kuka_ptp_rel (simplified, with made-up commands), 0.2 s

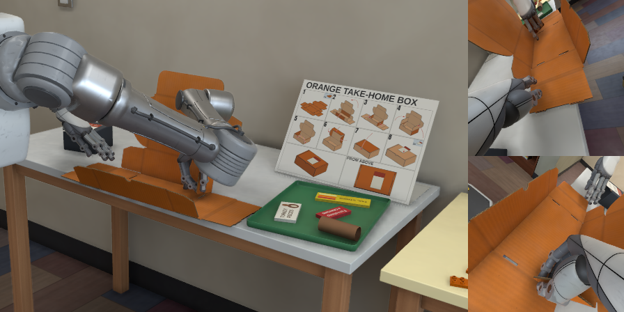R joints 49 36 -49 93 71 -83 -38, 637 -142 793, 3 -31 -95, -3 95 -31, 0, tips 17 41 133, 24 55 131, 6 57 130, -12 121 130. L joints 34 57 -38 101 79 -67 -30, 607 311 789, -5 13 -99, -39 91 14, 39, tips 30 -105 101, 29 -154 105, 4 -166 110, -19 -157 105. Torso joints 693. Base. Camera -625 -1091 1394, 79 53 -31, 57 -82 4

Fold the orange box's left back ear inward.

R: PTP_REL {A1 -0.70, A2 0.22, A3 0.27, A4 0.21, A5 -0.10, A6 0.85, A7 -0.40}
L: PTP_REL {A1 0.33, A2 -0.19, A3 -0.04, A4 -0.60, A5 0.17, A6 -0.12, A7 -0.33}
